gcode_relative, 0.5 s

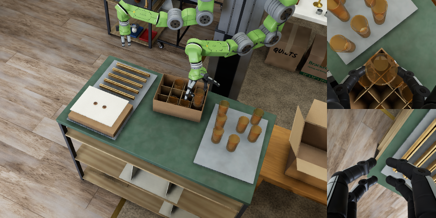R 268 -616 147, 0 0 -100, 81 59 0, 15, tips 19 -15 146, 18 15 147, -18 15 146, -18 -15 147. L 509 -27 220, 27 36 -89, 80 -60 0, 126, tips 18 98 131, 18 -104 128, -18 -33 148, -18 34 149. Base. Camera 1588 208 1482, -56 -23 -79, -42 91 3

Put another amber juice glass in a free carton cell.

T1 G91 G1 X0.0 Y0.0 Z0.0 A0.0 B0.0 C0.0 S14.5
T2 G91 G1 X-0.6 Y-1.4 Z-28.8 A0.1 B-0.6 C0.5 S126.1
